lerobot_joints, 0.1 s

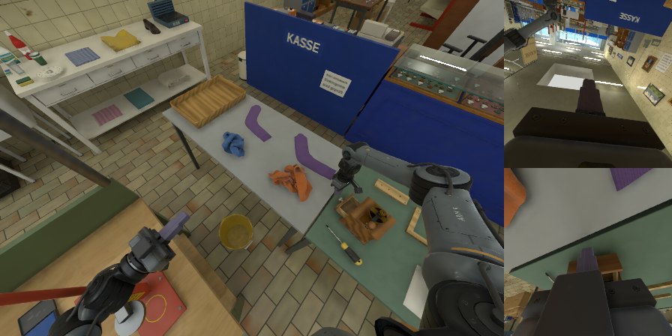R joints 53 62 -87 57 -68 -1 79, 357 -589 51, -22 -2 -97, 11 -99 -1, 0. L joints 30 72 -64 133 11 13 57, 409 84 433, 42 -90 9, 91 42 0, 0. Torso joints 578. Base. Camera 222 -29 877, 48 -22 -85, -42 -91 0
{"right_j1.pos": 53.1, "right_j2.pos": 61.9, "right_j3.pos": -87.1, "right_j4.pos": 57.3, "right_j5.pos": -68.4, "right_j6.pos": -0.6, "right_j7.pos": 78.8, "right_grip.pos": 0, "left_j1.pos": 30.0, "left_j2.pos": 72.0, "left_j3.pos": -64.4, "left_j4.pos": 132.9, "left_j5.pos": 11.3, "left_j6.pos": 13.1, "left_j7.pos": 56.8, "left_grip.pos": 0, "t1.pos": 578.3, "forward.pos": 0.0, "left.pos": 0.0, "turn_left.pos": 0.0}

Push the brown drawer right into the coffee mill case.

{"right_j1.pos": 53.4, "right_j2.pos": 60.8, "right_j3.pos": -88.1, "right_j4.pos": 56.5, "right_j5.pos": -68.9, "right_j6.pos": -1.7, "right_j7.pos": 76.5, "right_grip.pos": 0, "left_j1.pos": 30.0, "left_j2.pos": 72.0, "left_j3.pos": -64.4, "left_j4.pos": 132.9, "left_j5.pos": 11.3, "left_j6.pos": 13.1, "left_j7.pos": 56.8, "left_grip.pos": 0, "t1.pos": 578.3, "forward.pos": -0.2, "left.pos": -0.1, "turn_left.pos": 0.0}
